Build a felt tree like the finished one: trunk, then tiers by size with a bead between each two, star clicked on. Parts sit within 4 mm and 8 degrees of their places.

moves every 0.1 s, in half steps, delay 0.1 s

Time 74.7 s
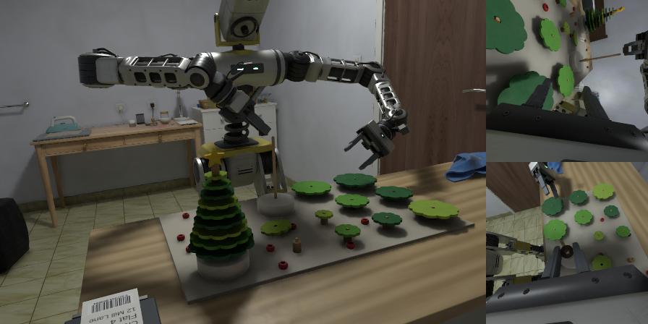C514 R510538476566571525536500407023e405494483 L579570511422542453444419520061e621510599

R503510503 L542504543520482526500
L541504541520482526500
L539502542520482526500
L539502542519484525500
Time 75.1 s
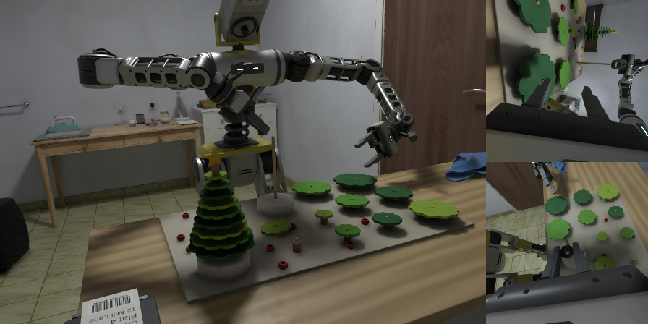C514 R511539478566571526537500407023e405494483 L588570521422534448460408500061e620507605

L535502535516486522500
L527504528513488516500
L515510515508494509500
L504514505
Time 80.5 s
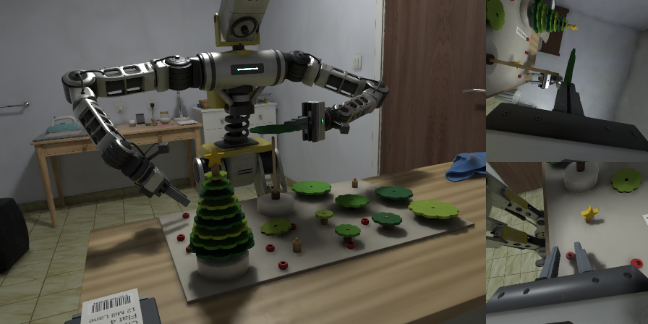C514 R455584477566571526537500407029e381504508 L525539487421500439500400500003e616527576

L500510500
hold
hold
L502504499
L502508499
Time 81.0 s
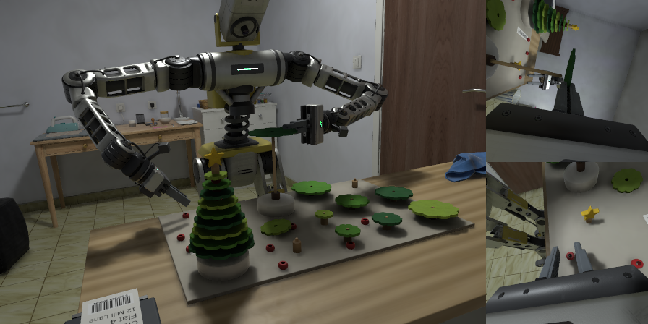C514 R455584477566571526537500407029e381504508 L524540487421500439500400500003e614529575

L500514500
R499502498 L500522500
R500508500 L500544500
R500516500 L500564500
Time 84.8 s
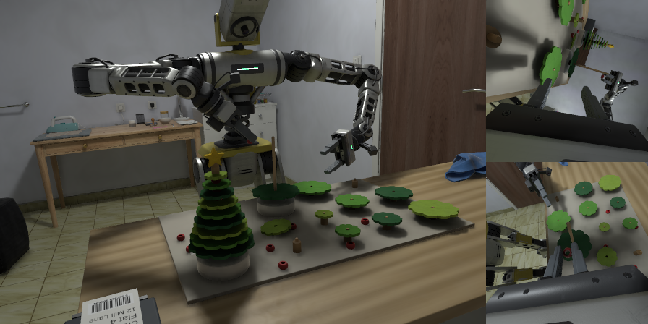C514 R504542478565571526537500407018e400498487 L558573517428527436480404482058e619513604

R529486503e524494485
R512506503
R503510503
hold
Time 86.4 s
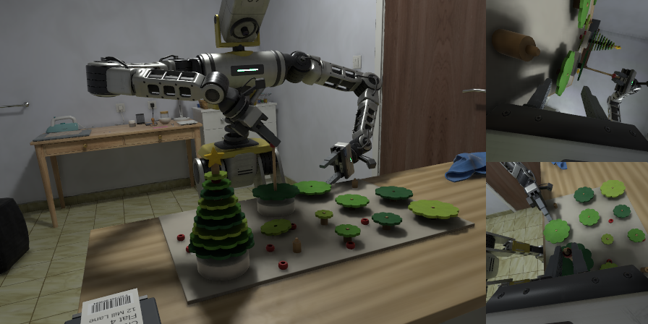C514 R517550481566571526537500407018e411499480 L556584516428527436480404482058e618521601

R500592500 L489502489
R500590500 L488500488
R499582498e513530499 L489498489
R499570498 L489498489
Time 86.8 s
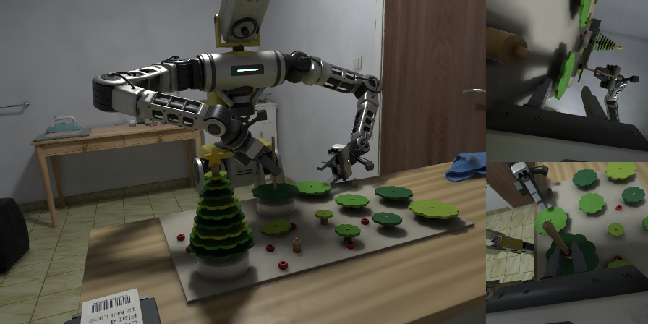C514 R517570481566570527537500407018e413508479 L554585514428528436479404482058e618523599

R500544500 L489500489
R500522500 L490502491
L494500496
hold
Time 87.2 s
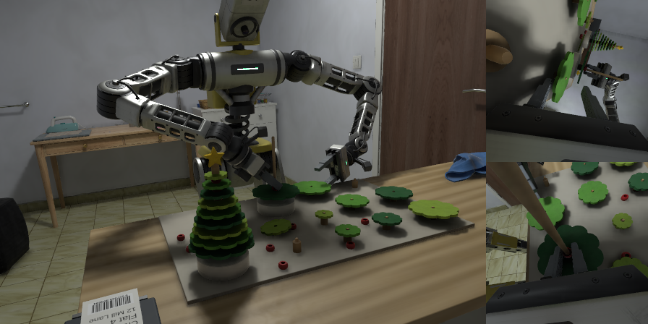C514 R517578481566571526537500407018e415513479 L552585512428528436479404482058e617524597

hold
R500500500500500500511 L500500500500500500460
L500500500500500500460
L500500500500500500463
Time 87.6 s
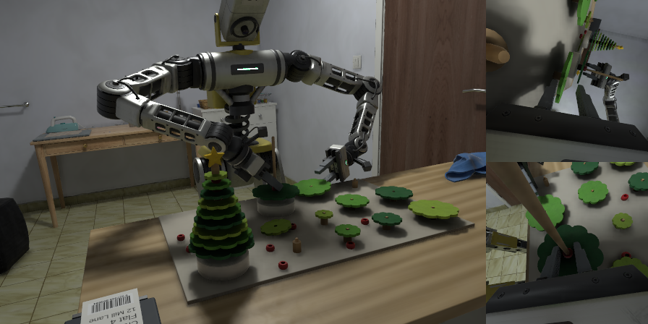C514 R517578481566571526537500407029e415513479 L552584512428528436479404482022e617524597

hold
hold
hold
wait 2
R498488501 L500472500
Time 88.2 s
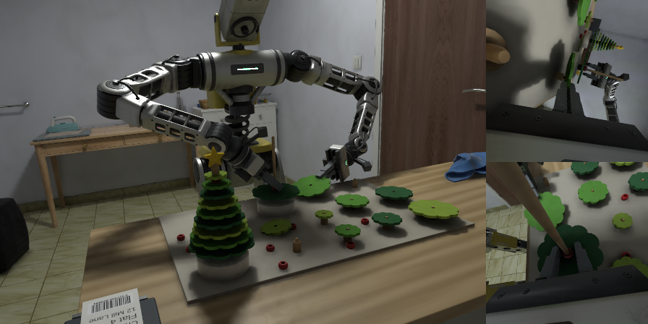C514 R517578481566571526537500407029e415513479 L552584512428528436479404482003e617524597

R493478499 L499442498
R470476486 L494418492497504503500
R445484473 L489406483495510509500
R426496459500506500500 L484398477492514512500
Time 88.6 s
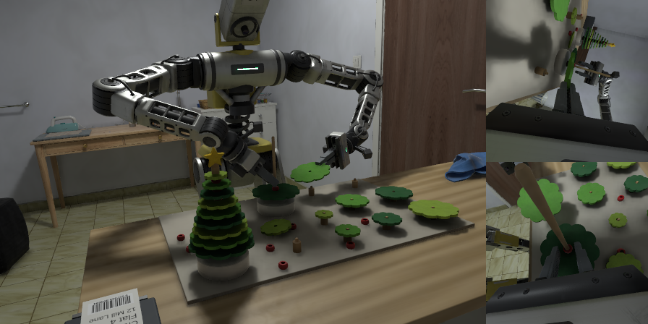C514 R513574479566571526537500407029e412511480 L551571510427525437481403483003e619519599

R415506449500510500500 L479396472491516515500
R414512445500512500500 L479396470491518515500
R415514443502512499500 L476400469491518515500e507484465
R415514443502512499500 L462418457490516513500
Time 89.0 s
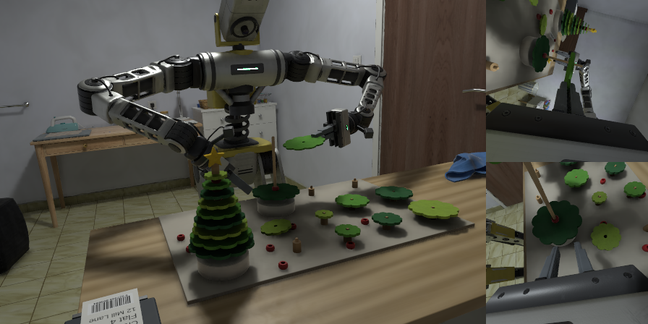C514 R495575468568571521530500405029e400510488 L547548504417514446489401491003e621513595

R415514443501512502500 L446440445490514513500
R415514443501512502500e476490521 L430470436494512511500
R415514443500512500500 L423494437495508509500
R416514444498512501500 L433504444496506506500
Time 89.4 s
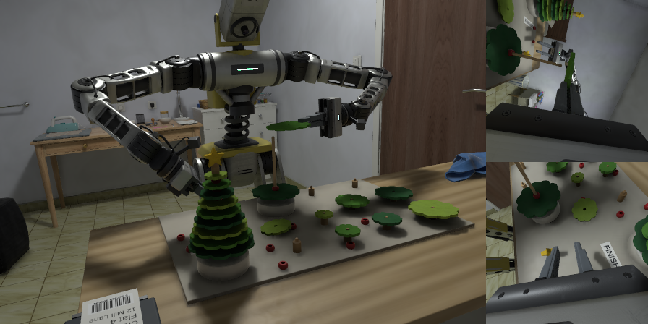C514 R476578455569571515521500402029e393510494 L533537492411503455497400498003e620516579

R418514446498512501500 L449506456497504503500
R430512453500510500500 L473512477
R447510466500508500500 L493516494
R473512483 L503512501
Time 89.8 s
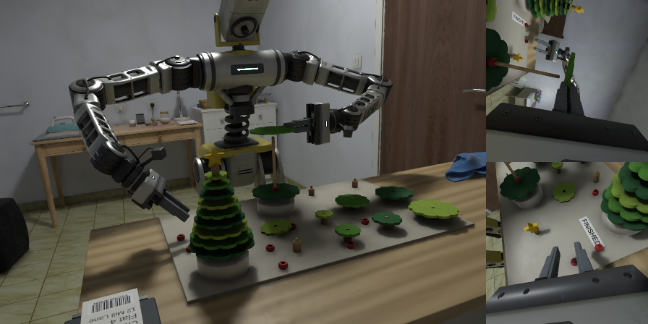C514 R459581444570570509513500401029e391510496 L524539484410501457499400500003e615523565

R494516496
R503512501
L500500500
hold
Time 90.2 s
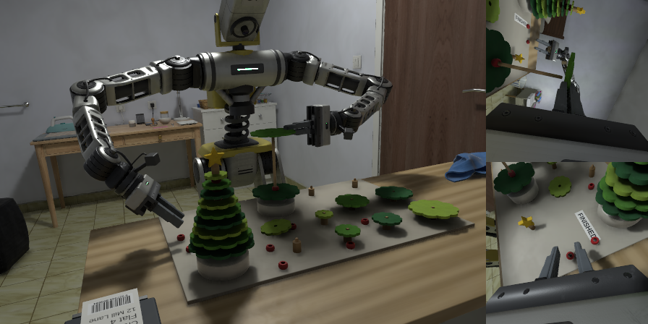C514 R457584443570571508512500401029e391511496 L525540484410501457499400500003e615523566

hold
L500502500499500503500
L502506499
L502514499
R500502500 L500522500
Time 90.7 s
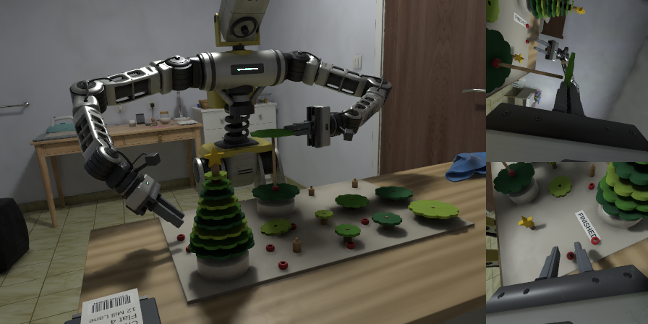C514 R457584443570571508512500401029e391511496 L525541484410500457500400500003e614524566

R500508500 L500538500
R502516499 L500552500
R502520499 L500566500501500497500
R499520498 L500574500502500495500
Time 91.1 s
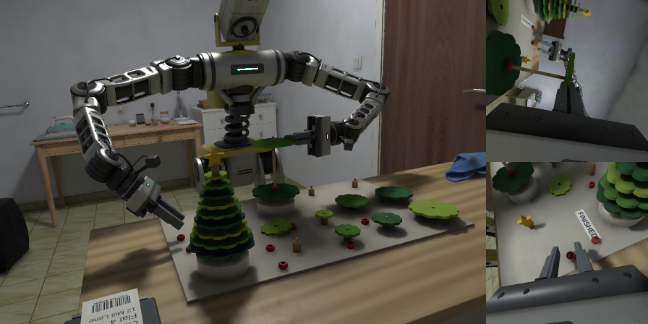C514 R458585443570571509512500401029e392512496 L525549484410499457501400500003e612529566

R499518498 L500576500505500491500
R500518500 L500572500507500486500
R501518502 L500568500508500483500e493500483
R500518500 L500562500506500484500e493500483
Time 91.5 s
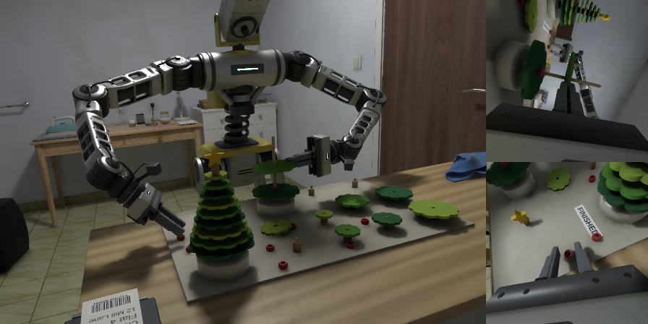C514 R458590443570571509512500401029e394515495 L525567484410508457492400496003e609534564

R500514500 L500540500504500490500e495500489
R500508500 L500518500
L500506500
L500502500
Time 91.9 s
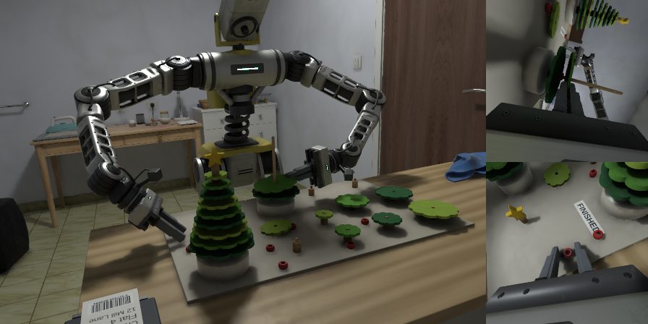C514 R458593443570571508512500401029e394515494 L525574484411515457486401494003e608534562

R500500500
R500500500500500500483 L500498500500500500513
L500500500
hold
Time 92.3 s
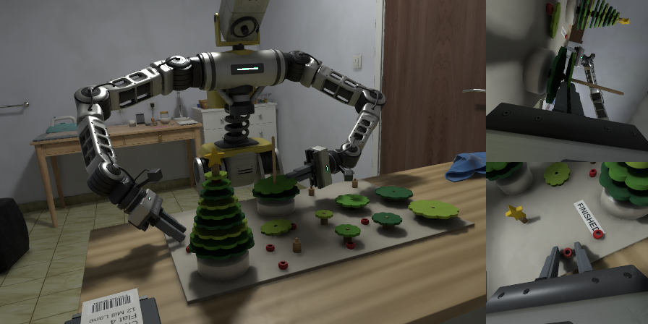C514 R458593443570571508512500401027e394516494 L525574484411515457486401494009e608534562

hold
hold
R500500500500500500493
R500500500500500500504
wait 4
R503470501 L524496511
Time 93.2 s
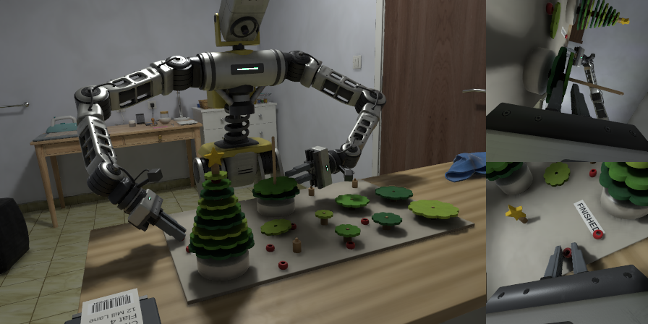C514 R458593443570571508512500401018e394516494 L525574484411515457486401493016e608534562

R509440505 L549488523
R528426521500498500500 L562464528499500498500
R546430533 L556444524500500496500
R534456523500498500500 L535460516e520474533
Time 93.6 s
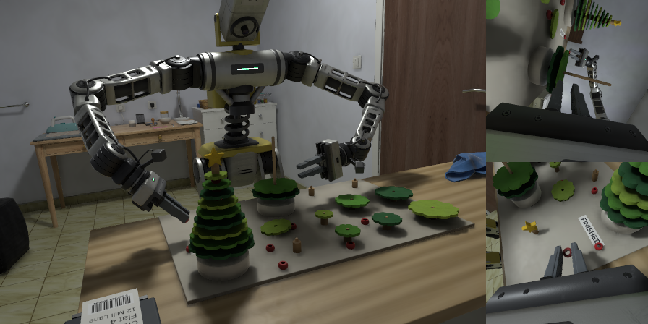C514 R462580446570571509513500401018e391511496 L535569489411516457485401494016e613529568

R512486508 L511486506500500500500e499514524
L500500500e491532519
Le488534518
Le486534519
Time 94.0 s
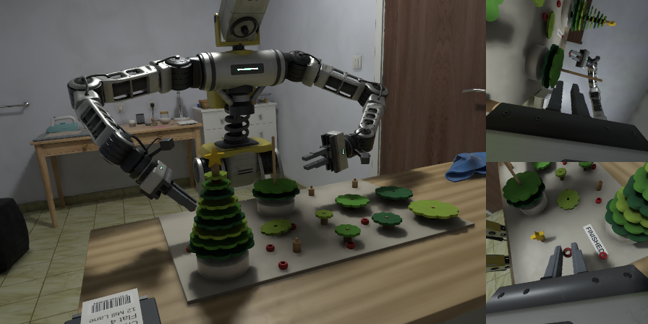C514 R465577448570571509513500401018e390509497 L538566490411517457484401493016e615529575

Le484534518
Le484534518
Le481536517
R503496503 L502500499499500498540e481534517
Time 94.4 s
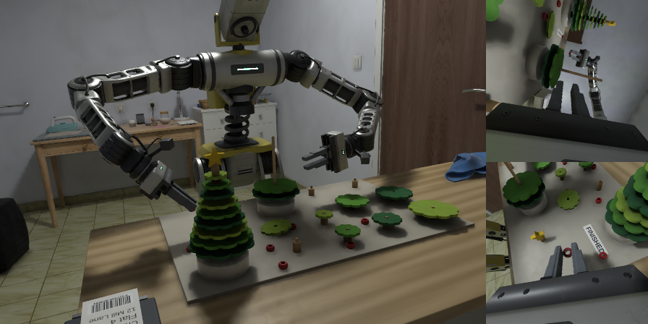C514 R465577448570571509513500401018e390509497 L538566490411517457484401493016e611536579

R527474519500498500500e497484499 L513498495496498486540e492512512
R558450539 L526498489494496474540
R573436549500496500500 L531502487492496466540
R576436552 L530506483491496465540
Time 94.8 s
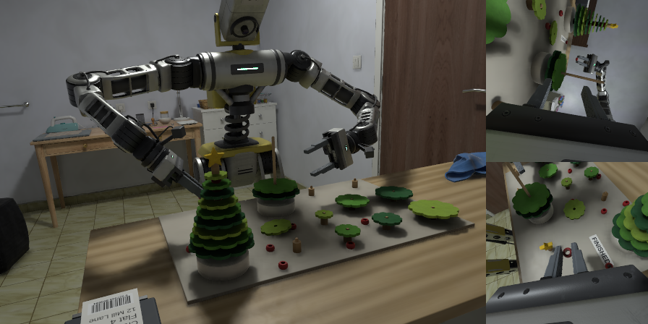C514 R473569453570571510515500401018e389506498 L542565489415527455472404496073e610539581

R575434549502496499500 L534506479491494465522
R574434551502496499500 L540508477492494466500
R574436551500496500500 L546510474492494466500
R575436549500496500500 L551512472493494464500
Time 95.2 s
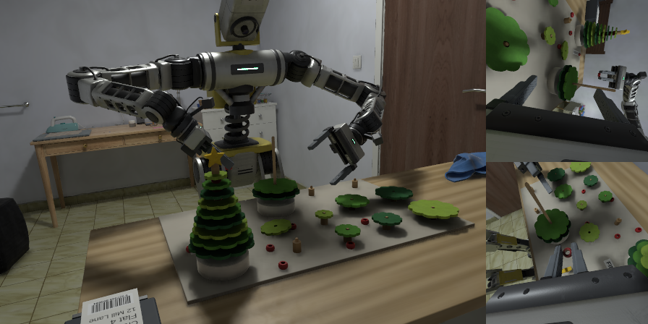C514 R490555465569571512517500402018e390503496 L549567484427545449447415500110e614531579

R575436549e533478466 L559514466493496464500
R573436549502496499500 L565516464492496466500
R564444543 L568518460492494466500
R550458535500498500500 L573518458491494465500
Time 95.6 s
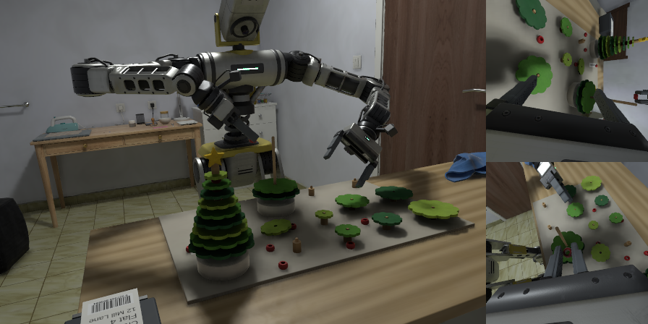C514 R506541475569571515520500402018e397499489 L563570477443560444427432502110e616526576

R530484520 L575518457491496465500
R515506509 L575516457491496465500
R503510503 L573516458491494465500
R500504500 L575516457494494466500
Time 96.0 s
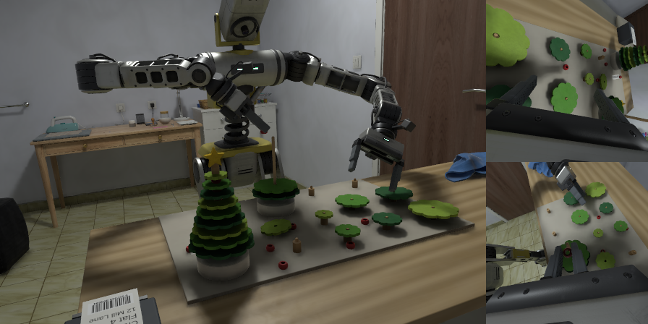C514 R512539479569571515521500402018e403497485 L579574467462569438411454503110e616524571

L575516457494494466500
L575514457491494465500
L576514459491494465500
L574512460492494466500
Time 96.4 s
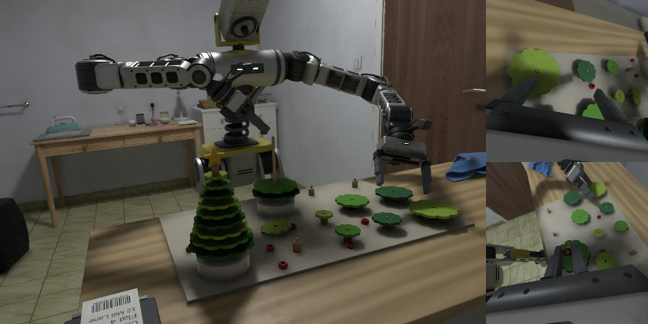C514 R512539479569571515521500402018e403497485 L596578458484573433402479501110e614523565

L563512465492496471500
L549510473494496476500
L528512484496498486500
L507516491
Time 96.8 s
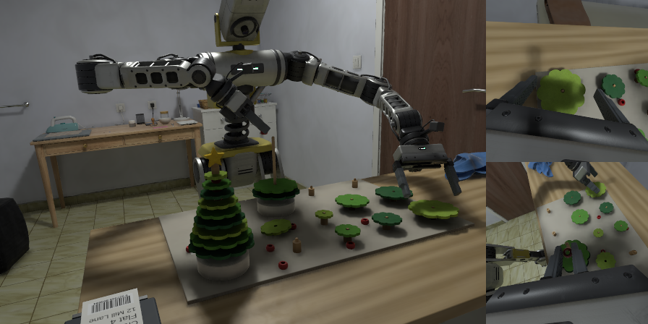C514 R512539479569571515521500402018e403497485 L609580451501571429400499499110e612524560

hold
L500504500
hold
hold
R512502503500500500508
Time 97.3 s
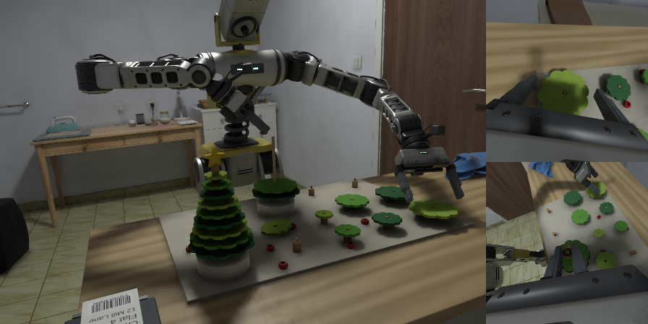C514 R512539479569571515521500402018e403497485 L609582450501570429400500499110e611525559

R527504508 L498502501
R530506509 L500508500
R525506507 L500514500
R514510503 L500516500
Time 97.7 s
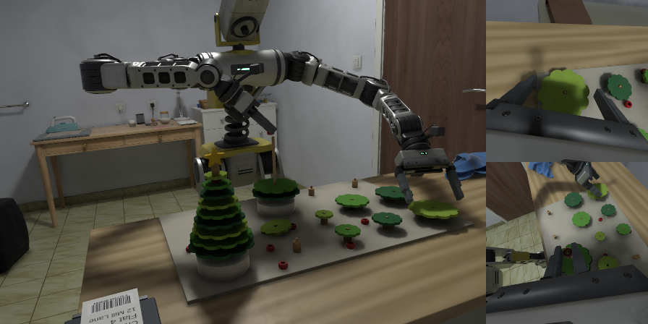C514 R517540481569571515521500402018e407497482 L609583450501571429400500499110e611526559

R504520500 L500518500
R500536500 L499516498
R498552501 L500516500500500500497
R501566502e506520498 L500516500500500500496
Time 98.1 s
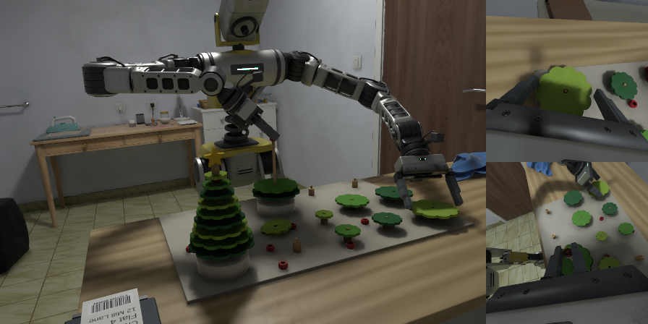C514 R518545481569571515521500402018e408499481 L609587450501570429400500499110e610527558

R501578502e507522497 L500514500500502500497
R500582500
R500582500 L500502500500500500497
R500574500
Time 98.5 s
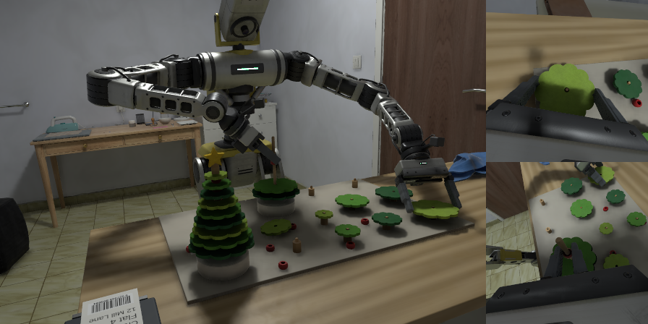C514 R518562481569571515521500402018e410505481 L609589450500571429400500500103e609528558

R500562500
R500538500 L500500500500500500497
R500516500500500500511
R500506500 L500498500
